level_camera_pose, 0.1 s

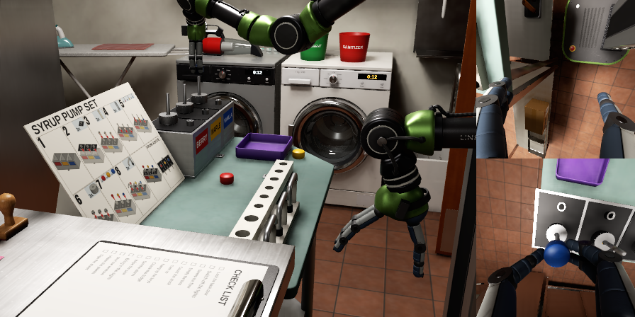R -132 291 1642, 0 100 0, -3 0 -100, 30, tips 0 -23 145, 12 24 146, -12 23 146. L 254 494 820, -24 97 6, 93 25 -26, 126, tips 0 75 145, 12 -74 147, -12 -74 147. Base. Camera 1340, 0 34 94, 100 1 0
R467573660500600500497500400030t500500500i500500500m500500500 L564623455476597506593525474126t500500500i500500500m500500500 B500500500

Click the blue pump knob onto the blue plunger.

R467574660500600500497500400015t500506499i500495499m500495499
